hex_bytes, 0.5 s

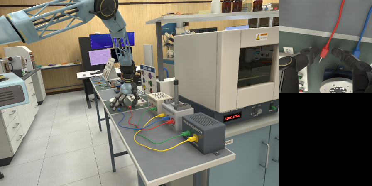R -104 430 1241, -5 99 15, -91 1 -41, 27, tips 0 -26 176, 30 125 156, 0 24 178, -30 125 157. Camera 1308, -2 27 96, 100 8 0

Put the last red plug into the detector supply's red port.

80C7FF837800800800E988008667FF8008008008007A5801800800800
